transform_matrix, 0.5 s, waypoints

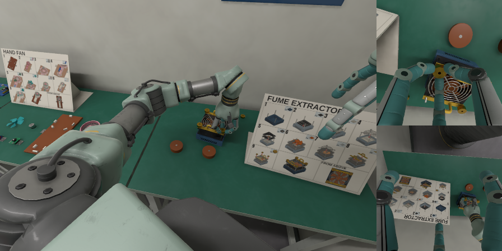R 448 -56 433, 0 0 -100, 0 100 0, 142, tips 0 -82 147, 71 41 147, -71 41 147. L 567 235 108, 0 0 -100, -91 42 0, 19, tips 0 18 146, 14 -9 146, -16 -9 146. Base. Head 38 46. Camera 90 50 645, 54 43 -72, 62 -79 0
right matrix: -1.000 0.003 -0.003 0.448 0.003 1.000 0.000 -0.056 0.003 0.000 -1.000 0.433; gripper: 0.142; thumb: 0.000 -0.082 0.147; index: 0.071 0.041 0.147; middle: -0.071 0.041 0.147
left matrix: -0.421 -0.907 -0.004 0.567 -0.907 0.421 -0.002 0.235 0.003 0.003 -1.000 0.108; gripper: 0.019; thumb: 0.000 0.018 0.146; index: 0.014 -0.009 0.146; middle: -0.016 -0.009 0.146
base: 0.000 0.000 0.000
head: 0.663 0.804

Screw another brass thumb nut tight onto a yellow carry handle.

right matrix: -1.000 0.003 -0.002 0.448 0.003 1.000 0.001 -0.056 0.002 0.001 -1.000 0.433
left matrix: -0.984 -0.178 -0.006 0.567 -0.178 0.984 0.002 0.236 0.005 0.003 -1.000 0.104; gripper: 0.004; thumb: 0.000 0.009 0.142; index: 0.005 -0.002 0.141; middle: -0.006 -0.003 0.141
